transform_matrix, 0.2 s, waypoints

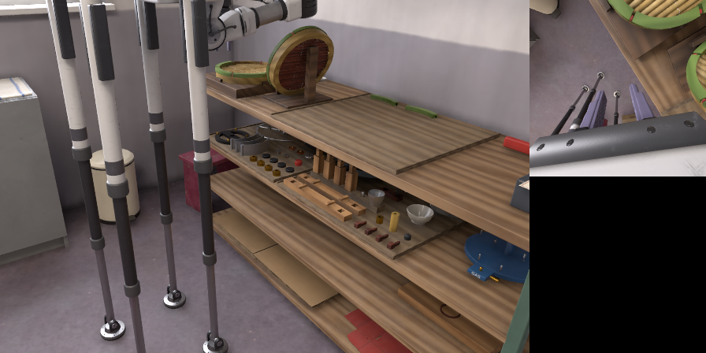R 482 284 1036, 0 1 -100, 91 -41 0, 39. Base. Camera -509 -1262 1365, 55 71 -44, 79 -61 2
matrix: 0.411 0.912 0.003 0.482 0.912 -0.411 0.007 0.284 0.008 0.000 -1.000 1.036; gripper: 0.039
base: 0.000 0.000 0.000

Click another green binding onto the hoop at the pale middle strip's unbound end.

matrix: 0.245 0.969 -0.002 0.475 0.969 -0.245 -0.001 0.217 -0.002 -0.001 -1.000 1.032
